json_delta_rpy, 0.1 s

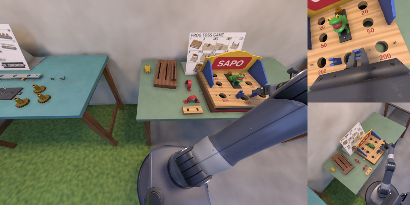R 429 -453 118, 62 0 -78, 1 -100 1, 14. Base. Head 0 53. Camera 14 152 561, 60 0 -80, 0 -100 0

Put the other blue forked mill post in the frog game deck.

{"arm": {"position": {"x": 0.1, "y": 1.7, "z": -2.3}, "grip": 0.00}}
